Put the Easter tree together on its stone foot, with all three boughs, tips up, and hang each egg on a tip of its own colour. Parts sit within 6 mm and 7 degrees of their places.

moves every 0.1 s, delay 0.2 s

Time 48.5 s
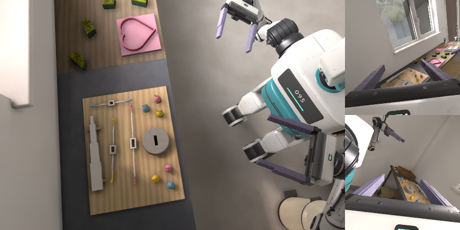C575 R562699374475507403410462521128e617758430 L566659276407507537538517591128e634715208

hold
R500498500 L500498500
R500492500e500492500 L500491500e500492500
R500484500e501483499 L500484500e500484500
R500478500e500478501 L500478500e500478500
R500474500e497476504 L500474500e498474500
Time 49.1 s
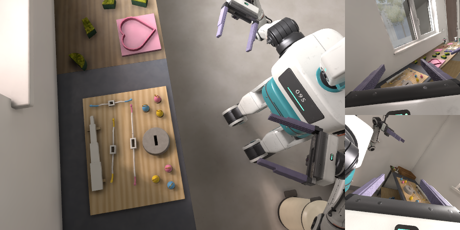C575 R562695374475507403410462521128e617755431 L566655276407507537538517591128e633711208

R500475500e497477503 L500475500e498475500
R500479500e500480500 L500480500e500479500
R500481500e501481499 L500481500e501481500
R500481500e501481499 L500481500e500481500
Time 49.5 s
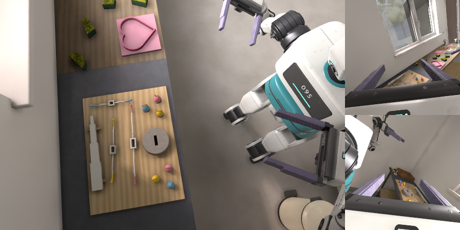C575 R562684374475507403410462521128e616744432 L566644276407507537538517591128e633701208

R500481500e500481499 L500481500e500481500
R500483500e502482497 L500483500e501483500
R500489500e504486494 L500489500e503489500
hold
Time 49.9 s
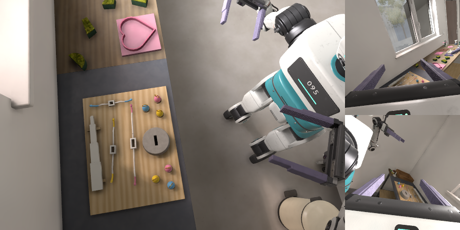C575 R562676374475507403410462521128e617736431 L566636276407507537538517591128e633692208

L500500500
hold
hold
hold
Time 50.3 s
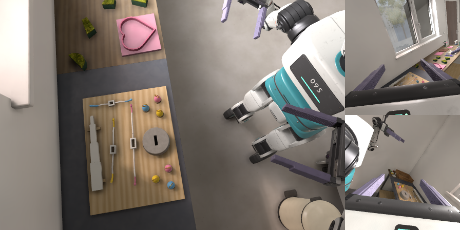C575 R562675374475507403410462521128e617734430 L566635276407507537537517591128e634692208

B502500500
R500500500 B509500499
B521500498
B533500497
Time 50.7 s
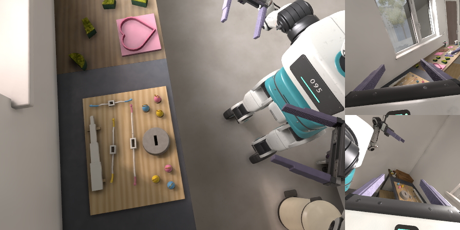C575 R561675373475507403410461521128e616734430 L565635276407507537538518591128e632691207

B544500495
B553500494
B559500494
B562499494
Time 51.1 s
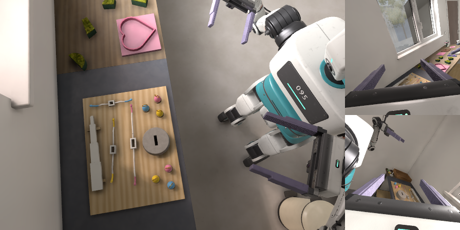C575 R545675366473507404410461522128e601734422 L547635268408507538539518590128e614691199

B563499494
B561500494
B557500494
B551500494
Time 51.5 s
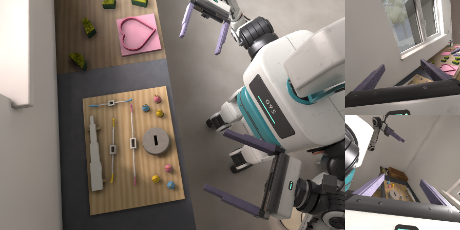C575 R520675355472507404411462524128e578734410 L521635258409507540541517590128e587691187

B543500495
B533500497
B522499498
B510500499
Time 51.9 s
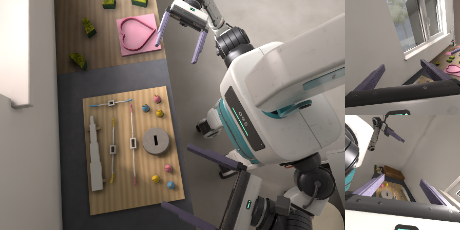C575 R503675348470507405411462525128e561734402 L502635250409507541542517589128e567691179

hold
hold
hold
hold
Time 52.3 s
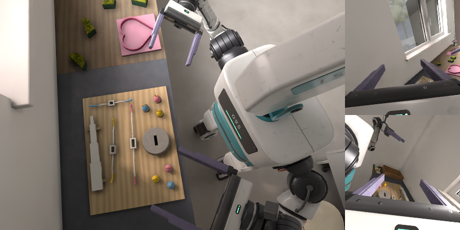C575 R501675347470507405411461525128e559734401 L500635250409507542542517589128e564692178

hold
hold
R487509495502499498460 L496514496497504497460
R472518489504497496460 L492530491493508493460
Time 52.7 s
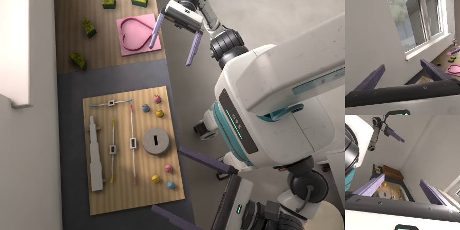C575 R501675347470507405411462525128e559734401 L500635250409507541542517589128e565691178

R464523484505496495460 L489539487491511491460
R461527481505496495500 L488542486490512491500
R461528478505497495500 L489544486490512490460
R463528475506497495460 L489545486490512489460e504510503
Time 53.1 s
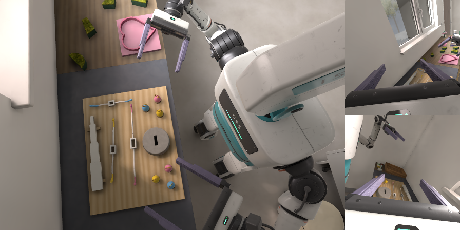C575 R487685341477515404407466517113e551732406 L496651245418523553558522579103e572700178

R465528471506498496480 L489545485490512490465e499506504
R467527469505498496500 L489544485489512490500e497503502
R468526467505498496500 L490544485489512490500
R469526466504498496500 L490543485489512490500
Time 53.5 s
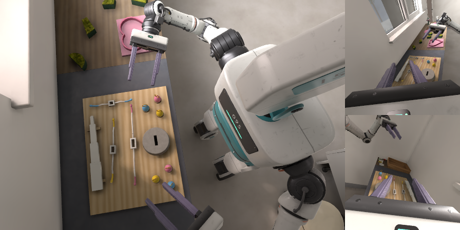C575 R472697328484523404404472509072e539727410 L491670238435544562575522563050e572704179

R471526465504498497500 L489544484489512490500
R471525464504498497500 L490543483489512490500
R471524463504498497500 L490543483490511490500
R472524463504498497500 L490543483490511490500
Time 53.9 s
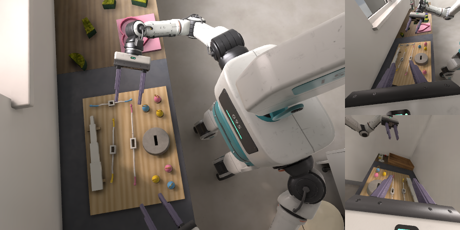C575 R459708312490530405403477503072e524722410 L486690231456563564588518543050e568702180

R471525463503499497500 L490543483489512490500e485487503
R471525464503499497500 L490542483489512491500e485481501
R471525464504498497500 L491540482489511491500e483481503
R471526464504498496500 L492537483490510492500e482482505
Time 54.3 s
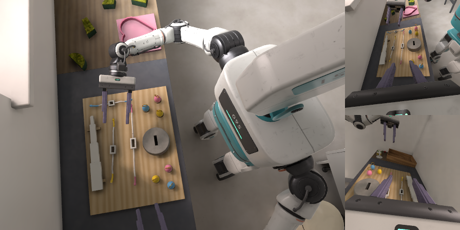C575 R445721294496536407401483497072e508722399 L481711223481579559597508521050e561696182

R471526465504498496500 L493529487493508494500e484486506
R472527466505497496500 L495520490495505496500e489491505
R472529466505497496500 L497511495496503498500
R473530466505497496500 L499504498498501499500
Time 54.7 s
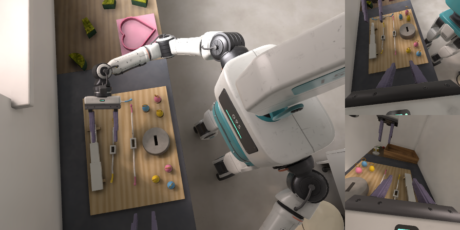C575 R434731281503541409401489492072e494722381 L479722218494585553599501510050e554690184

R476529468505497496500
R479527470506497496500 L500500500
R484522476505498496500
R490516483503499497500
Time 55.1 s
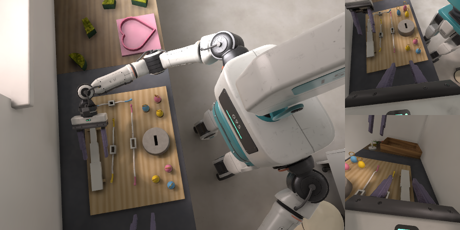C575 R424744266511547413401497486072e484715359 L479723217495586551600500509050e553690185

R495509491502499499500
R497503496
hold
hold
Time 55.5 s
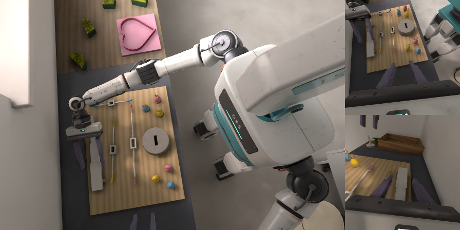C575 R421749262514550414401500483072e480709349 L479723217495586551600500509050e553690185

hold
R501508496
R502516492501501500500
R503516491
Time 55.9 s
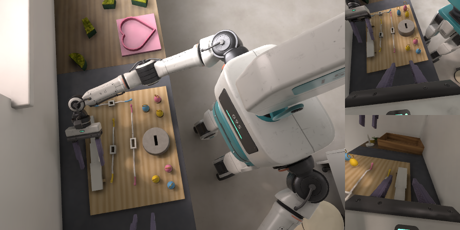C575 R421750261514550414401500484072e480709348 L479723217495586551600500509050e553690185

R502513493
R501512495
R500510495
R500506497
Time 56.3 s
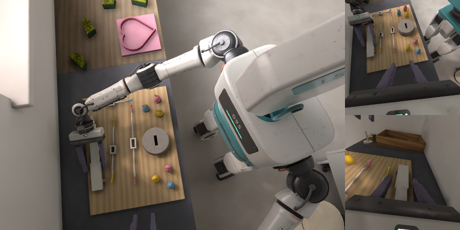C575 R422757258514550415401500484072e481710344 L479723217495586551600500509050e553690185

hold
hold
R500500500500500500460
R500500500500500500460
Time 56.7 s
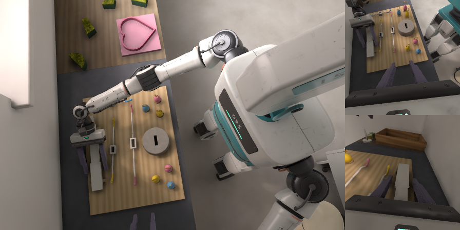C575 R422758257513550415401500484072e481709343 L479723217495586551600500509050e553690185

R500500500500500500460
hold
R500500500500500500460
R500500500500500500460
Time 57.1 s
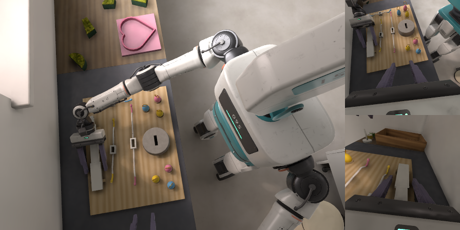C575 R422758257513551415401500484049e481709343 L479723217495586551600500509050e553690185

R500500500500500500490
R500500500500500500490
R500498500500500500490
R500489500
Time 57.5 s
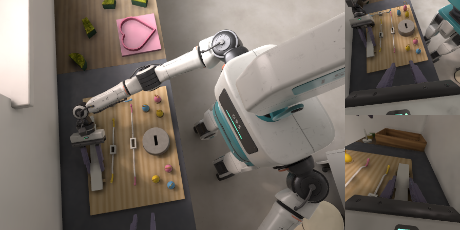C575 R422758257513551415401500484043e481709343 L479723217495586551600500509050e553690185

R500479501501499501500
R505475503503496505500
R510477505506493509500
R513481507508491511500
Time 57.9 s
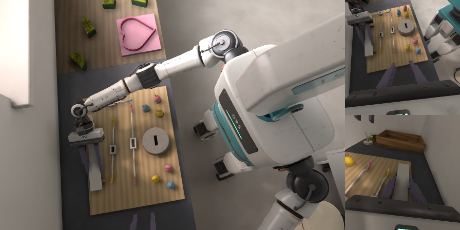C575 R423751257514553416402497482043e481710347 L479723217495586551600500509050e553690185

R515482508509490512500
R516483508509489512500
R516484509508489512500e498496510
R517484509508490512500e498497510
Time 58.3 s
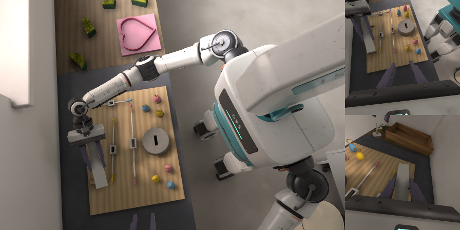C575 R429743261514566426407483467043e480708355 L479723217495586551600500509050e553690185

R518484509509490512500
R519484509509490512500
R521485510509489512500
R522485511509489512500
